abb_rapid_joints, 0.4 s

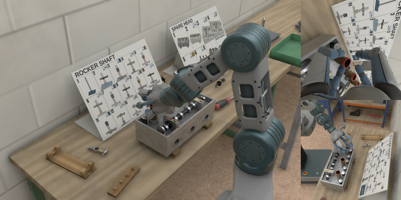R joints 78 -72 9 137 25 -11 71, 513 -343 181, 61 -47 -63, -7 -83 55, 50, tips 0 -37 157, 32 0 157, 0 32 156, -37 0 157. Torso joints 594. Base. Camera 34 570 908, 39 -72 -57, -89 -46 -1
MoveAbsJ [77.6,-71.8,9.0,137.1,24.6,-10.9,70.9], vmax, fine, tool0;
g_MoveTo 49.9;
Set_thumb [0.0,-37.1,157.2];
Set_index [31.7,0.0,156.5];
Set_middle [0.0,31.7,156.2];
Set_ring [-36.6,0.0,157.4];
Set_torso [593.6];
Set_base [0.0,0.0,0.0];

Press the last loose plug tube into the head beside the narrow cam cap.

MoveAbsJ [77.5,-72.5,7.6,137.9,25.1,-10.2,71.2], vmax, fine, tool0;
g_MoveTo 52.4;
Set_thumb [0.0,-35.8,157.1];
Set_index [35.5,0.0,157.7];
Set_middle [0.0,35.6,157.4];
Set_ring [-35.5,0.0,157.4];
